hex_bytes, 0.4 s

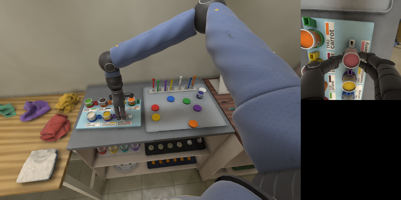R -177 653 513, 1 100 -1, 5 -1 -100, 41, tips 0 -33 176, 15 30 178, -15 31 178. Base. Head -15 46. Camera 721, 0 72 69, 100 0 0

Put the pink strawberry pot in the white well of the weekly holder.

8047FE830800800800BC280076282880087D81E80088C81D800800800800800
